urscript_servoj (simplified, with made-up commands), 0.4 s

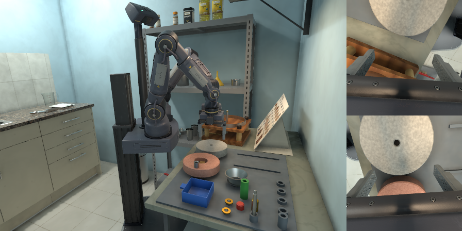R joints 2 14 -5 125 -26 40 -55, 349 -254 129, 2 4 -100, 93 -38 0, 110. L joints -36 49 14 94 -29 57 -33, 371 -104 144, 0 0 -100, -99 17 0, 110. Torso joints 548. Base. Camera 180 -1244 503, -2 97 -25, 100 1 -5
right: servoj([0.0303, 0.2475, -0.0917, 2.1899, -0.4499, 0.6956, -0.9614])
right: rq_move(1)
left: servoj([-0.6219, 0.8545, 0.2492, 1.6429, -0.5147, 0.9944, -0.5696])
left: rq_move(0)
set_torso([0.548])
set_base([0.000, 0.000, 0.0000])

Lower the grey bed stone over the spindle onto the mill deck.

right: servoj([0.1129, 0.2871, -0.1334, 2.2233, -0.5362, 0.6180, -1.1134])
left: servoj([-0.6320, 0.9867, 0.2417, 1.5843, -0.5667, 0.9329, -0.6216])
